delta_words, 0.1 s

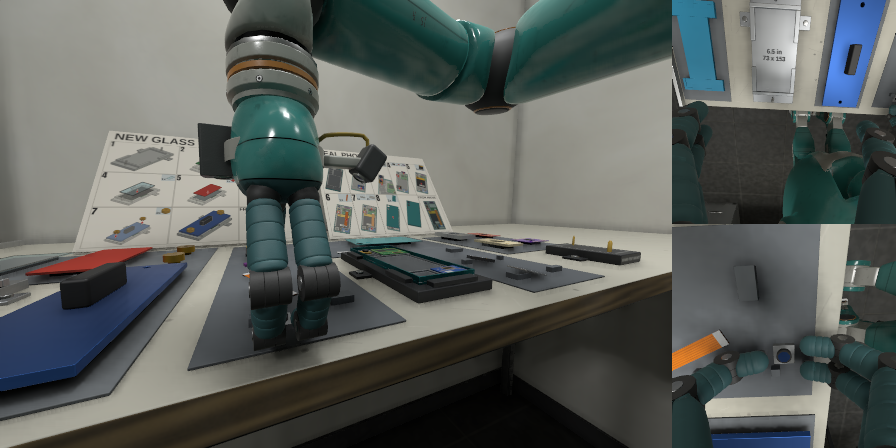R -41 83 158, 1 100 -1, 37 -1 -93, 24, tips 0 -21 129, 12 20 131, -12 20 131. L -302 -127 85, 0 100 0, 93 0 36, 126, tips 0 75 145, 12 -74 147, -12 -74 147. Base. Camera 88, 0 8 100, 100 0 0

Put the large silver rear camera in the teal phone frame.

R down 3 tipaway 0 close 1t500500500i500500500m500500500 L right 0 B500500500
